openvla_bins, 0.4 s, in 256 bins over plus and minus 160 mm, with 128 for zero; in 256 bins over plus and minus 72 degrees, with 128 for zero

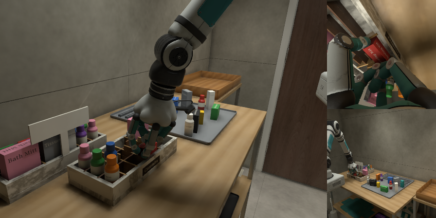R -47 99 590, -27 88 39, -45 24 -86, 43, tips 0 -48 147, -20 7 93, 10 17 148, -12 17 149, 14 5 120. Base. Camera 354, 5 -95 -32

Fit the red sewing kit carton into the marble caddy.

128 129 128 128 128 128 85 128 116 129 128 128 128 129 131 128 125 132 129 128 128 128 128 128 128
